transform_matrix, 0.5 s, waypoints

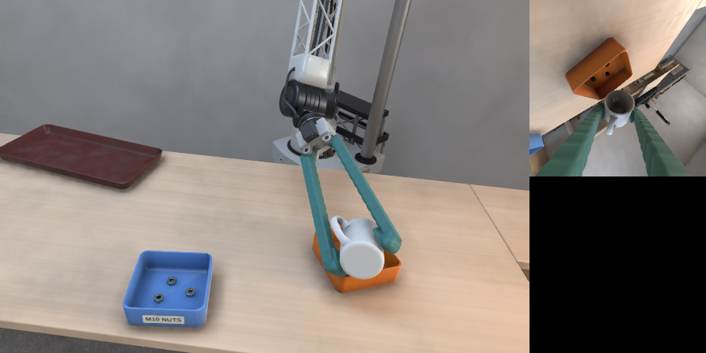R 703 713 116, 41 85 -32, -55 51 65, 80. Camera 1195 986 602, -56 -63 -54, -77 63 7
matrix: -0.722 -0.555 0.413 0.703 0.094 0.513 0.853 0.713 -0.685 0.655 -0.318 0.116; gripper: 0.080

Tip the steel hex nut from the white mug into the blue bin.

matrix: -0.805 -0.427 0.411 0.742 0.077 0.611 0.787 0.701 -0.588 0.666 -0.459 0.124; gripper: 0.071
